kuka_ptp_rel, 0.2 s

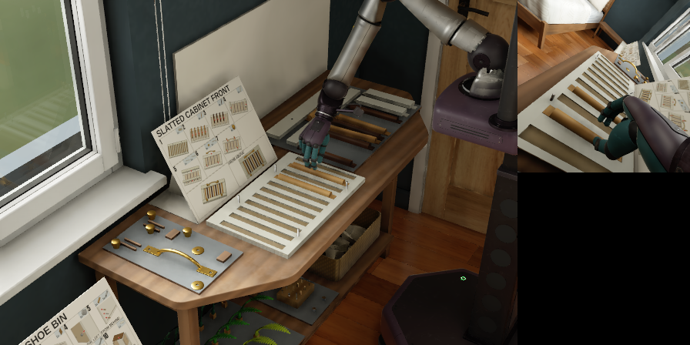R joints 1 67 16 95 -120 -27 37, 478 209 63, 2 3 -100, -1 100 3, 27, tips 15 25 124, 24 68 125, 6 68 125, -10 41 62, -22 40 56. Torso joints 796. Base. Camera -543 1997 1382, 48 -69 -55, -83 -56 -1

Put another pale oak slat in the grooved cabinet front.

PTP_REL {A1 4.50, A2 -0.44, A3 -2.49, A4 0.22, A5 -1.87, A6 -4.21, A7 -2.15}
GRIP(27.9)
SET_ring({ring_x 0.0, ring_y -0.4, ring_z 1.9})
SET_little({little_x 0.6, little_y -1.2, little_z 3.7})
